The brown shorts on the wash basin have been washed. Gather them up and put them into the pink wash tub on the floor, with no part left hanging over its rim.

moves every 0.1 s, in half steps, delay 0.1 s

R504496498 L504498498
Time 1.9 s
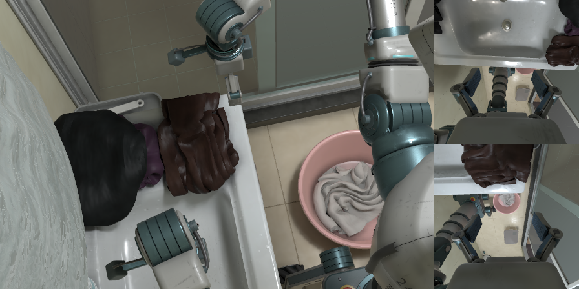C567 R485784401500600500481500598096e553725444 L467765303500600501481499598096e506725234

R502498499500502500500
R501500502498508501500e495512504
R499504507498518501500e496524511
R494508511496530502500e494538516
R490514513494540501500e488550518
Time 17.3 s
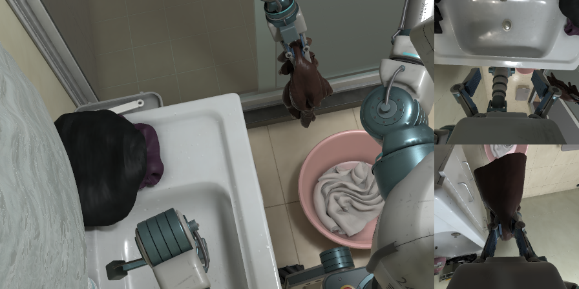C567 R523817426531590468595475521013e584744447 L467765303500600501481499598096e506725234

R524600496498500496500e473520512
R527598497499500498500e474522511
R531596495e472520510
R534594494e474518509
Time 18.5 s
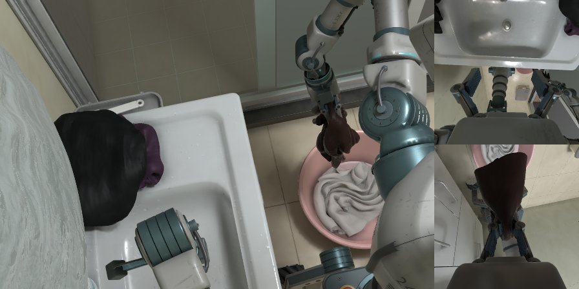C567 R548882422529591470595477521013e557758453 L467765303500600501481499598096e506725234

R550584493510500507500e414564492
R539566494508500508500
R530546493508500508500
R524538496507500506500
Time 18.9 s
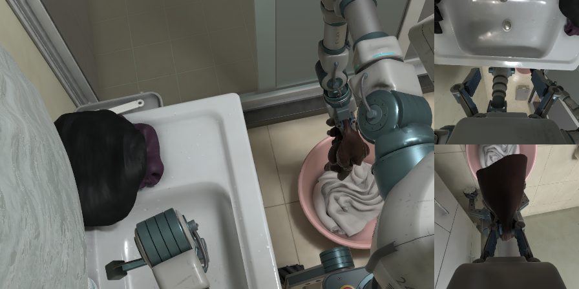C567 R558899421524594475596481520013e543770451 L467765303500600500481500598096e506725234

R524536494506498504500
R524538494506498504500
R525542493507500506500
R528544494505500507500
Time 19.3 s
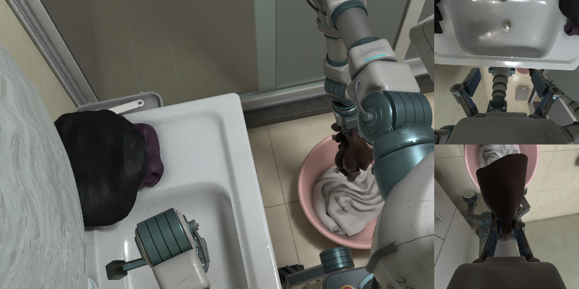C567 R563909420521595479596483520013e542780449 L467765303500600501481499598096e506725234

R529544496505500507500
R526552495508500508500
R528560494508500509500
R531564495508500509500
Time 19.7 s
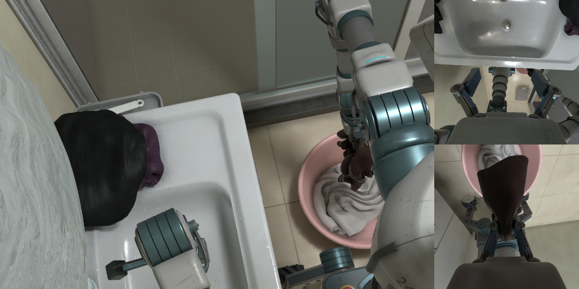C567 R569921418517597482597486519012e552792447 L467765303500600501481499598096e506725234

R530576498511500510500
R529590496512500512500
R524598496515500513500
R519598498515500513500
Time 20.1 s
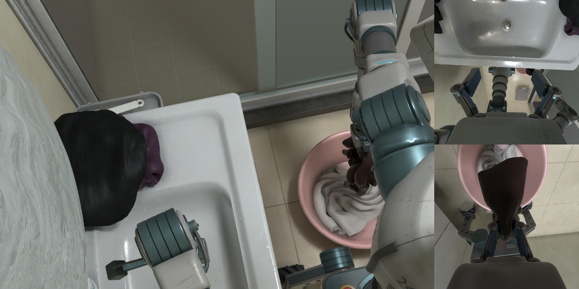C567 R575939417510599489598492518012e571809438 L467765303500600501481499598096e506725234

R510584498515498513500
R504560498513498514500
R502530499509500511500
hold
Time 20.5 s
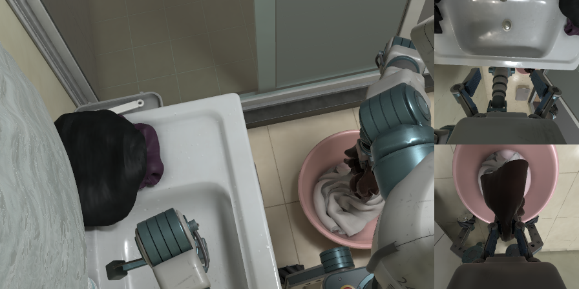C567 R578956417501600499598499518012e585822423 L467765303500600501481499598096e506725234

hold
R497496497500500500500
R499496498
hold
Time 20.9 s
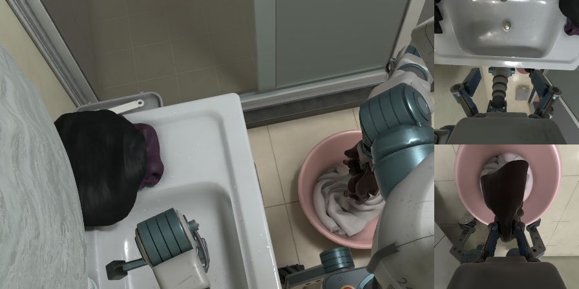C567 R578957417500600500598500517012e585823422 L467765303500600500481500598096e506725234

hold
hold
R499494498
R499492498
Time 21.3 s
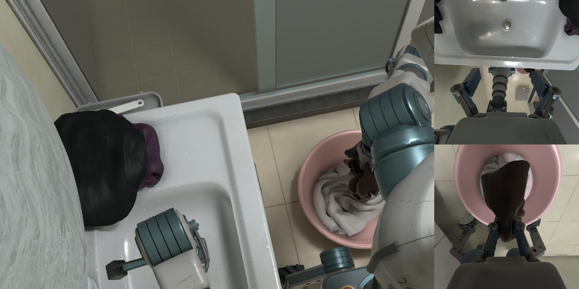C567 R578957417500600500598500517012e585823423 L467765303500600500481500598096e506725234

hold
hold
hold
hold
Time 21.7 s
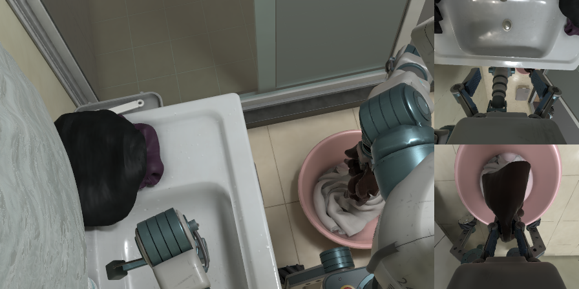C567 R578956417500600500598500517012e585822423 L467765303500600500481500598096e506725234

hold
R502496499 L502500499
R504504498e509508496 L502508499e493520503
R504514498e510520493 L501518497e486540502
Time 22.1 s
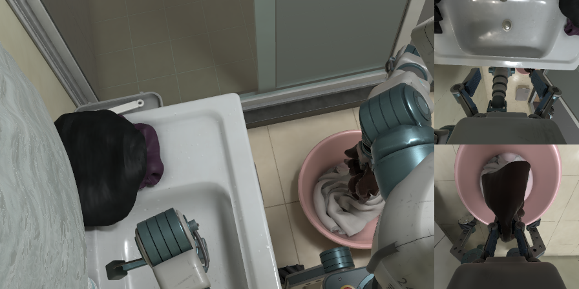C567 R578957417500600500598500518012e586823422 L467765303500600500481499598096e506727234

R504524500e507530495 L501530497e483554501
R503532501e500538496 L501538497e483558501
R504542498e496546491 L503548497e482564499
R502544499502500499500e493548490 L501546497500500500500e482562499
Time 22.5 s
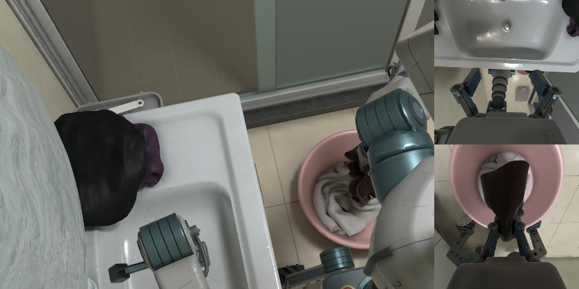C567 R579964417500600500598500517012e587831421 L467773303500600501481500598096e502739233

R502542499e494546492 L502544499e483560501
R502538499e496542495 L504542498e483556501
R502536499e498540496 L504540498e485554500
R503536501e497540497 L501538497502500499500e485554500
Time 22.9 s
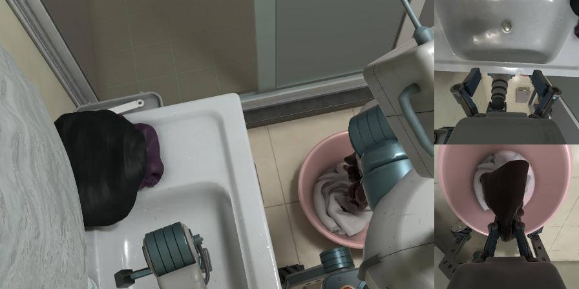C567 R579974417501600501598499517012e586841419 L467784303500600500481500598096e499752232

R503536501e494540496 L501540497e483554501
R502532499e497536499 L503536497e484548503
R502536499500500500500e496540495 L504538498e484552503
R502536499e496540495 L502540499e482554504
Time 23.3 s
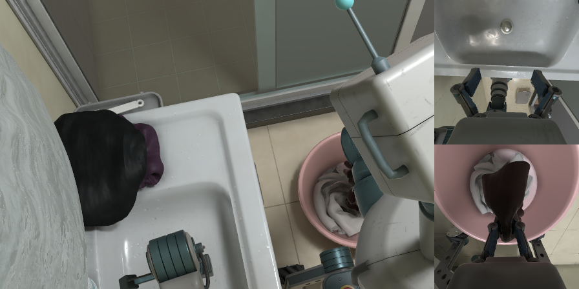C567 R580983417501600501598499517012e585850418 L467793303501600501481499598096e495763231

R502536499e493540494 L502540499e482554504
R502534499e494538496 L504536498499500498500e484550503
R500532500e495536498 L504532498e484548503
R500532500e495536498 L504534498e483550501
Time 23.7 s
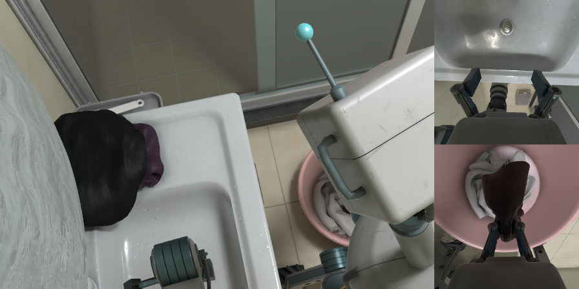C567 R580991417501600501598499517012e584858417 L467802303501600501480500598096e492774231

R500534500e494538496 L504536498e483550501
R500536500e493540494 L502536499e481552502
R497536499e493540494 L502534499e481552502
R497538499e490542493 L504536498501500502500e481554502
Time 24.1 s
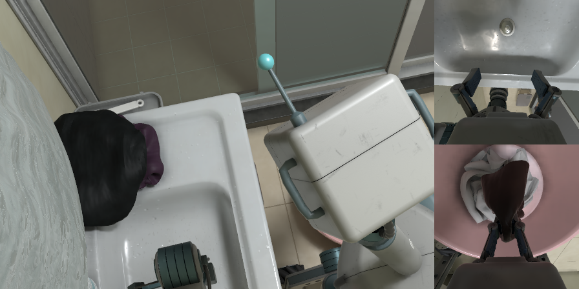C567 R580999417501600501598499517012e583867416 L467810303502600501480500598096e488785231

R495538498e489542494 L504534498e481554502
R497534497501500502500e494538496 L504530498e480552504
R493526499e502530499 L504522498e482546508
R495516498499500503500e502522499 L506510499499500503500e486532508
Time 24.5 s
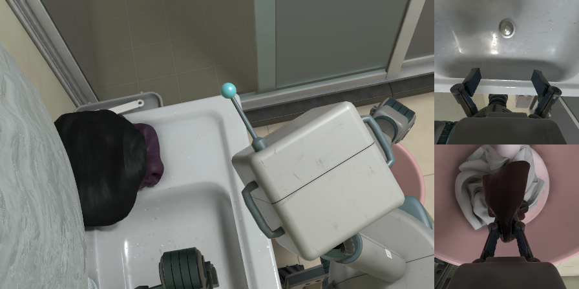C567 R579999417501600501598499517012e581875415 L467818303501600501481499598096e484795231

R493506499e497510499 Le492514508
hold
R502498499501500502500
hold
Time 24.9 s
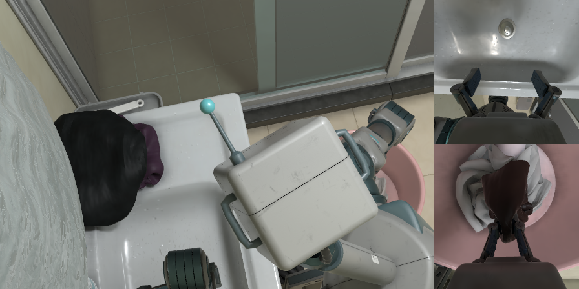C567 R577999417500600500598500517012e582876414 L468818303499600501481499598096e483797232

R503496501
R503496501500500500540
R502498499500500500540
R500498500500500500540
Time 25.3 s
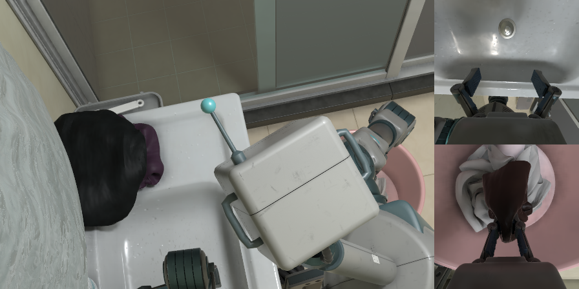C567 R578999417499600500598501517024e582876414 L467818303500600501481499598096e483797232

R500496500500500500540
R500496500500500500540
R502498499500500500527
hold
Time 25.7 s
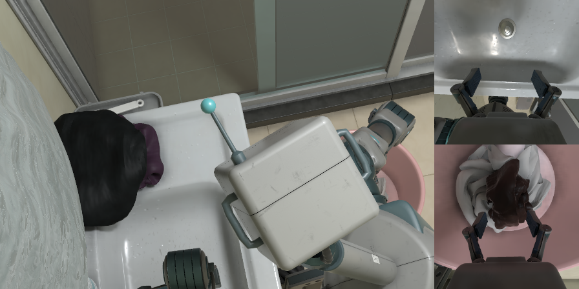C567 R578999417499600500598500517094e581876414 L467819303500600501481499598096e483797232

hold
R500496500
R501476497
R501448497e546456510
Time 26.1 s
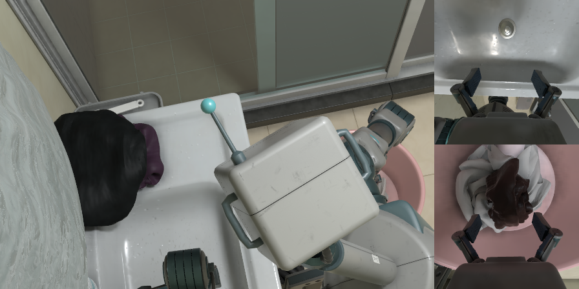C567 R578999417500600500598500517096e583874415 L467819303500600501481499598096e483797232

R503424497e567438508
R501410497e571428504
R501404497e560422508
R499404498e547422512
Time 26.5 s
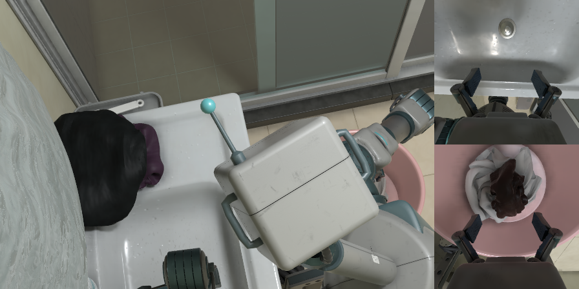C567 R578990417500600501599500517096e597859416 L467819303500600501481499598096e483797232

R501404497e542420510
R503404497498500501500e542422501
R503404497e538422496
R501404497e541424484
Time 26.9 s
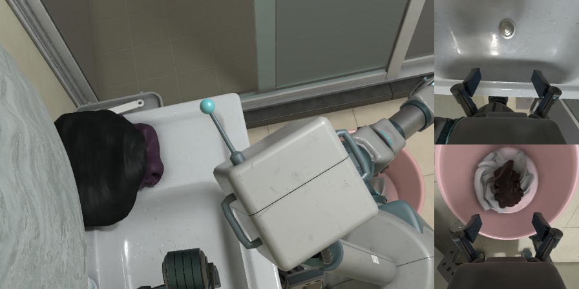C567 R578970417500600500598500517096e606842417 L467818303500600501481499598096e483797232

R501432497e531448482
R499470498e513482490
R502494499
hold
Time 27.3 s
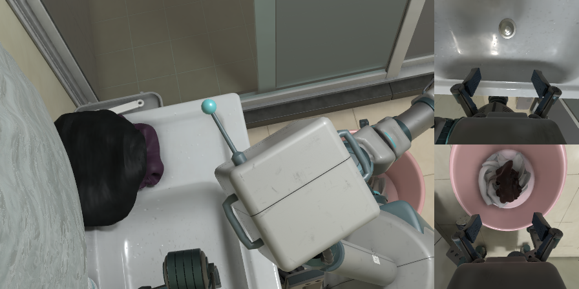C567 R577961417500600500598500517096e611835414 L467819303500600501481499598096e483797232

hold
hold
R502498499
hold
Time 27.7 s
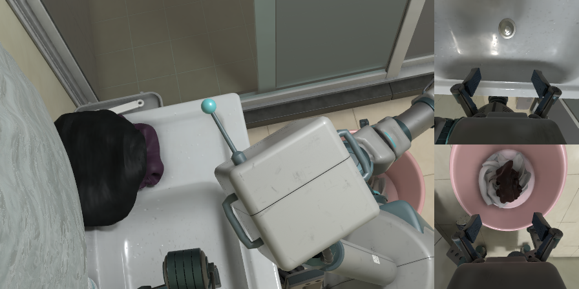C567 R578962417500600500599500517096e611835414 L467819303500600501481499598096e483797232

R502498499
hold
hold
hold
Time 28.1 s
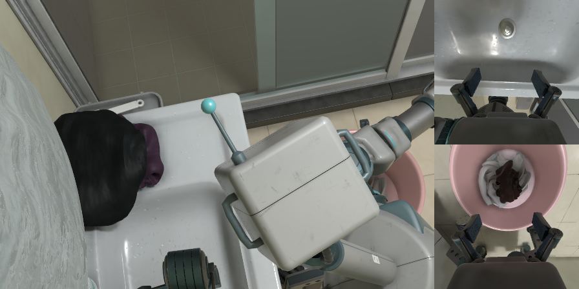C567 R578962417500600500599500517096e611835414 L467819303500600501481499598096e483797232

done
